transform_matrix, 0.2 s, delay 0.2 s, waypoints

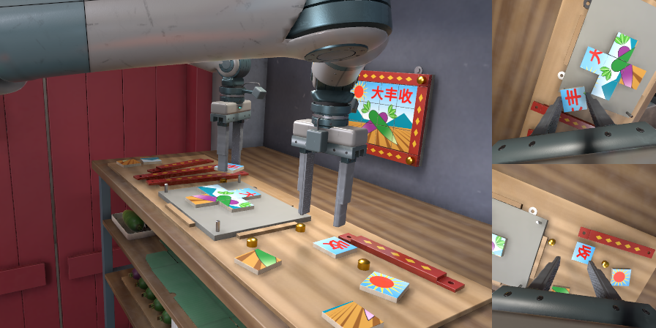R 667 -188 78, 0 0 -100, 30 -95 0, 68. L 665 208 75, 0 1 -100, -83 -56 0, 57. Base. Camera 190 -777 350, 46 86 -24, 89 -46 4
right matrix: 0.955 0.298 0.003 0.667 0.298 -0.955 0.004 -0.188 0.004 -0.003 -1.000 0.078; gripper: 0.068
left matrix: 0.561 -0.828 -0.003 0.665 -0.828 -0.561 0.006 0.208 -0.007 -0.001 -1.000 0.075; gripper: 0.057
base: 0.000 0.000 0.000

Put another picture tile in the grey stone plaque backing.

right matrix: 0.950 0.313 0.000 0.671 0.313 -0.950 0.000 -0.315 0.000 0.000 -1.000 0.067
left matrix: 0.191 -0.982 -0.002 0.682 -0.982 -0.191 0.003 0.072 -0.003 0.001 -1.000 0.065; gripper: 0.047
